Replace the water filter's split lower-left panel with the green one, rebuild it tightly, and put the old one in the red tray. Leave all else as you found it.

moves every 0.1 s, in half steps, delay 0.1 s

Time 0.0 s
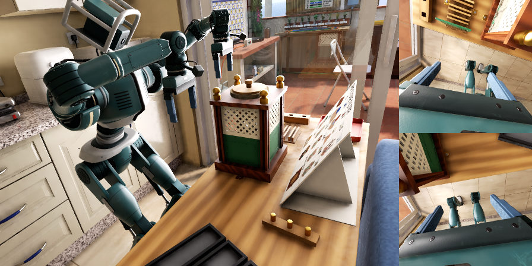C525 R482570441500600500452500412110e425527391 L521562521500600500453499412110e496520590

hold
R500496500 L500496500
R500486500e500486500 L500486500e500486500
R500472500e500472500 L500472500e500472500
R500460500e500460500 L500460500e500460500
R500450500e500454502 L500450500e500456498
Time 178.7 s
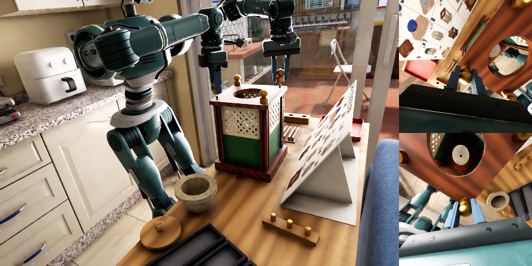C525 R509561454499600500530500405026e452514406 L565562468500600500401500514026e537500537

R500518500 L498516500
R500514500500506500500 L500512500500506500500
R500508500500546500500e500492502 L500506500500544500500
R500506500500588500500e500492500 L500502498498588500500e502506502
R500506500500610500500 L500502500498610500500
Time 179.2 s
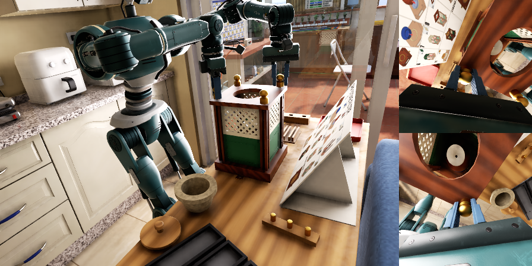C525 R509564454500600500509500400026e451515406 L565565468500600500406500535026e538502537

R500506500500614500500 L502500498498614500500
R500506500500616502500 L500500500498614500500
R500506500500618502500 L502500498498614500500
R500506500500616500500e498490500 L502500498498614498500
R500506500500616500500 L500500498498614498500
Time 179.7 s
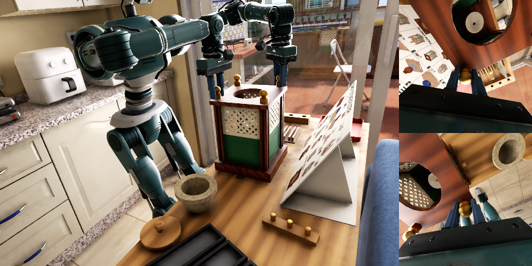C525 R510564454500600500419500442026e451514406 L565565468500600500482500598026e538504538

R500506500500616502500 L500500498498616498500
R500506500500616502500 L502500498498616500500
R500506500500614500500 L502500498498614500500e502502502
R500506500500616500500 L500500498498612500500
R500506500500616500500 L500500498496614501500
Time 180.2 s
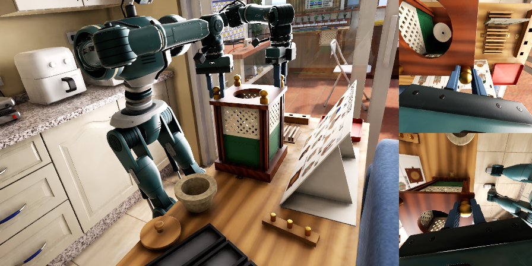C525 R510564454501600500413501550026e451511406 L565565468500600501582499557026e539506538

R500506500500616502500 L500500500496614501500
R500506500500616502500 L500500500498614500500
R500506500500616500500e498490500 L500500498498616500500
R500506500500616500500 L500500498500616500500
R500506500500616502500 L500500498500614500500
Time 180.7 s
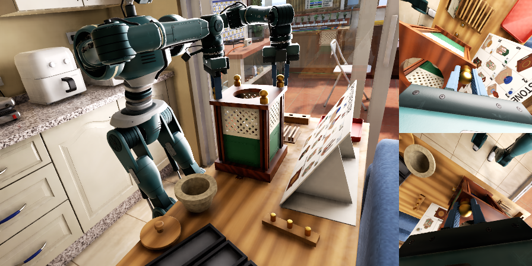C525 R510564454501600499489501599026e451509406 L565565468500600499594500467026e540508539

R500506498500616502500 L500500500500614500500
R498506500500616500500 L500500500500614500500
R498506500500616500500e498490500 L500500500498614500500
R500506500500616502500 L500500500500614500500
R500506500500616502500 L500500500498616498500
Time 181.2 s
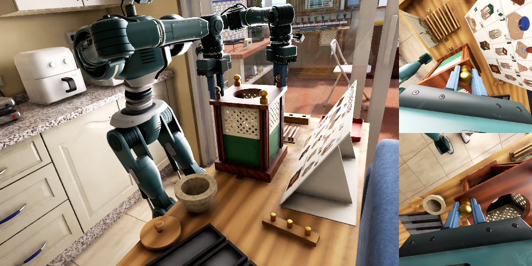C525 R510564454500600499586500552026e451507406 L565565468500600500510500400026e540510538

R498506500500616500500 L500500500498616498500
R498506500500616500500e496488501 L502500498498614498500
R498508500500608502510 L502500498500608500510e498500498
R500508500500570502508 L502500498500570500508
R502502500500528500500
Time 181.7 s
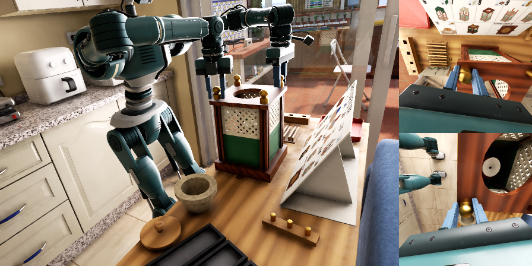C525 R509565454499600500594501467035e451504407 L565565468500600501429501430034e540511538

L500500500498504500500
L500500502
hold
hold
hold
R500500498502454500500 L500500500500454500500
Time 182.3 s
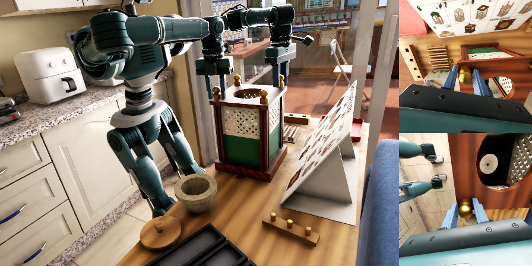C525 R510565454499600500592500462034e451504407 L565565468500600500425500433034e540511538

R500500498502408500500 L500500500500408500500
R500500500500388498500 L500500500500386500500
R500500502500386498500 L500500500500384500500
R500500500500384500500 L500500500500384502500
R500500500500384500500e500508498 L498500500500386502500
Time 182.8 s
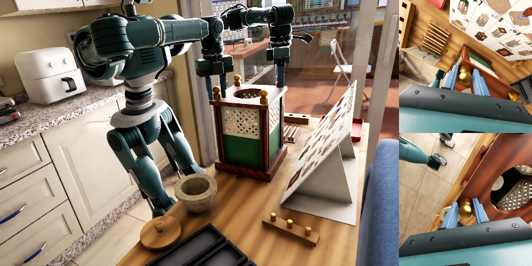C525 R509565454500600500594500533034e451507406 L565565468500600500490500401034e540510539

R500500500500386500500 L500500500502386502500
R500500500502386500500 L500500500502386500500e496488501
R500500500502386500500 L500500500500386500500
R500500500500386498500 L500500498500386500500
R500500500500386498500 L500500500500386500500
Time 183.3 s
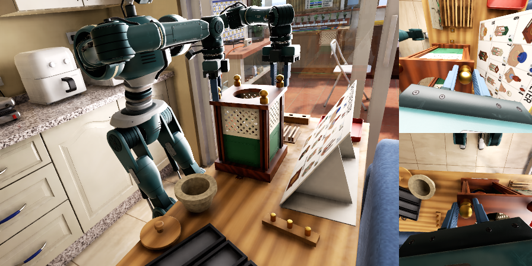C525 R509565454500600500519500598034e451509406 L565565468500600500581500441034e540508538

R500500500500384500500e500500500 L500500500500384500500
R500500500500384500500 L500500500500384500500
R500500502500386500500 L500500500500386500500
R500500500502386500500 L500500500500386500500
R500500500502386500500 L500500500500386500500
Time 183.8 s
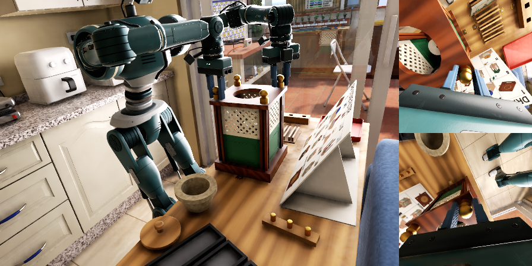C525 R509565454500600500425500566034e451511406 L565565468500600500592500539034e539507538

R500500500500386500500 L500500500500386502500
R500500500500384500500 L500500500500384502500
R500500500500384500500 L500500500500384500500e497486495
R500500500500386500500 L500500500502386500500
R500500500500386498500e500500500 L500498500502386500500
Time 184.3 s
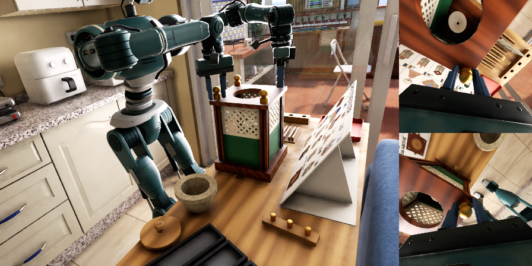C525 R509564454500600500409500458034e451514406 L565565468500600500502500600034e539504538

R500500500502386500500 L500500500500386500500
R500500500502386500500 L500500500500386500500
R500502500500386500500 L500500500500386502500
R500500500500386500500 L500500500500386500500
R500500500500392500500 L500500500500392500500
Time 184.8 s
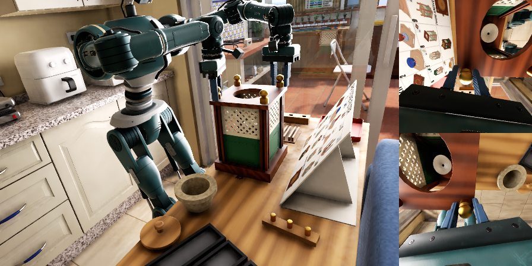C525 R509565454500600500479500402034e451515405 L565565468500600500421500561034e538503537

R500500500500432500500 L500500500500432500500
R500500500500474500500 L500500500500474500500
L500500500500496500500
R500500500500500500466 L500500500500500500466
hold
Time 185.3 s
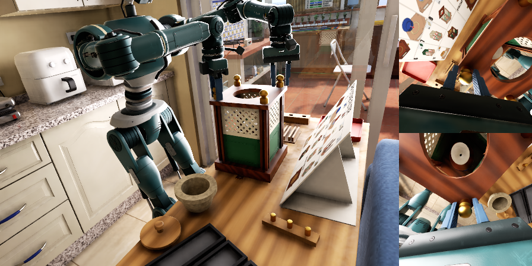C525 R509565454499600500530500405034e452516406 L565565468500600500401500514034e538502537

hold
hold
hold
hold
R500500500500546500500e498488500 L500500500500546500500
R500500500500592500500 L500500500500592500500e502506500
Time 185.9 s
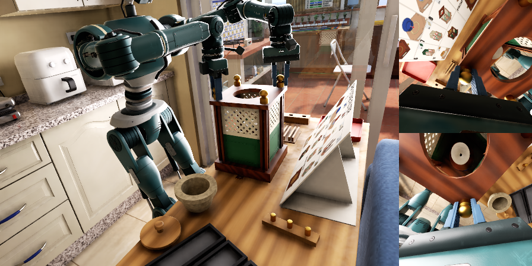C525 R509565454499600500527500404026e452515406 L565565468500600500401500517026e538502537

R500500500500614500500 L500500500500612500500
R500500500498614500500 L500500500500614500500
R500500500498614500500 L500500500500614500500
R500500500500614500500 L500500500500614500500
R500500500500614500500 L500500500500616500500
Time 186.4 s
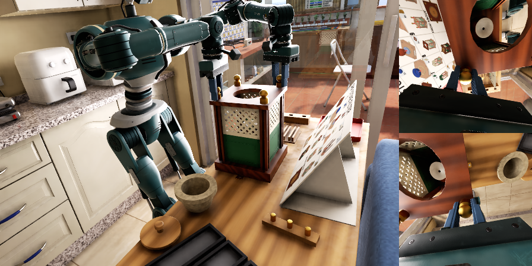C525 R509565454500600500440500420026e451513406 L565565468500600500453500588026e538504537

R500500500498614502500 L502500500500614500500
R500500500500616502500 L502500500498614500500
R500500498500616502500 L502500500498616500500
R500500498500614502500 L500500500498614500500
R500500500500614502500e500488502 L500500500498614500500
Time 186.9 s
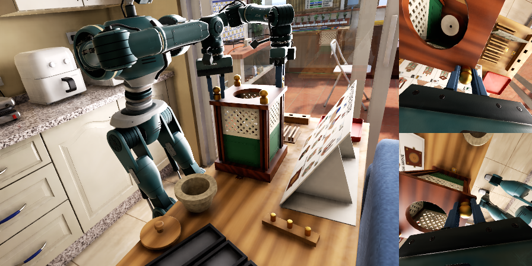C525 R510565454501600500401501511026e451513405 L565565468500600500553500585026e539506538

R500500500500614502500 L500500498498616500500
R500500500500616502500 L500500498498616500500
R498500500500616502500 L500500498498614500500e500500502
R498500500500614502500 L500500498498614500500
R500500500500614502500 L500500500500614500500
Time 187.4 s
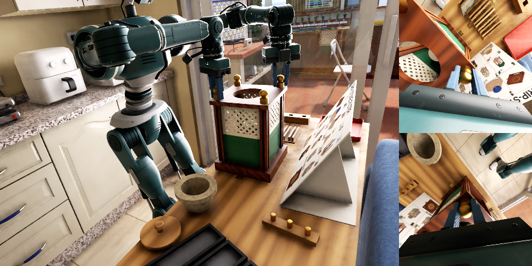C525 R510565454501600500469501595026e451510406 L565565468500600500599500488026e539508538

R500500500500616502500 L500500500500616500500
R500500500500614500500e500488502 L500500500500614500500
R500500500500614500500 L500500500498614500500
R500500500500614500500 L500500500498614500500
R500500500500614500500 L500500500498616500500
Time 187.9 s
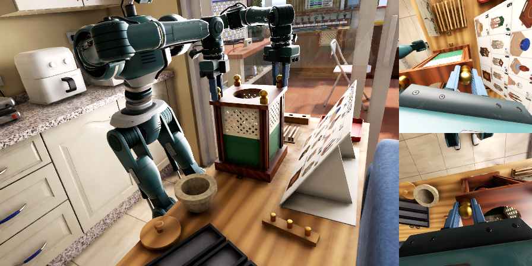C525 R510565454500600500558500582026e451508406 L565565468500600500549500413026e540509538

R500500500500616500500e498486502 L500500498500616498500
R500500500500616500500 L500500498498614498500
R500500500500614500500 L500500500498614500500
R500500500500606502510 L500500500498608500510
R500500500500568500508 L500500500498568500508
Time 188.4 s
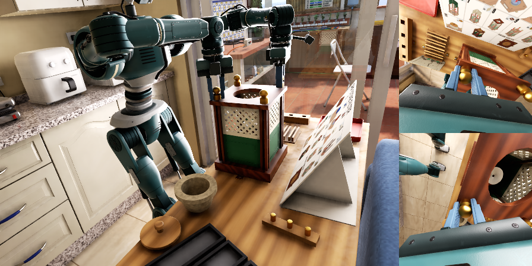C525 R510565454500600500598500482025e451505407 L565565468500600501441500419026e540511538

R500500500500528500500 L500500500500526500500
L500500500500504500500
R500500500500492502500 L500500498500492500500
R500500502500452500500 L500500500500454500500
R500500502500412500500 L500500500500412500500
